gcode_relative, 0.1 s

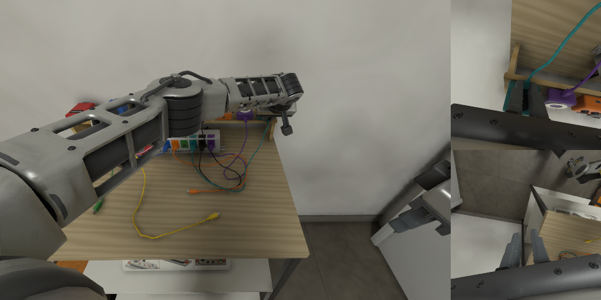R 390 -167 195, 11 14 -98, -78 63 0, 19. L 706 148 128, 55 28 -79, -43 90 1, 11. Base. Head 25 42. Camera 113 35 504, 67 31 -67, 42 -91 0

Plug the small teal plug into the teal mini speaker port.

T2 G91 G1 X1.7 Y0.4 Z0.1 A0.0 B0.0 C0.0 S0.0
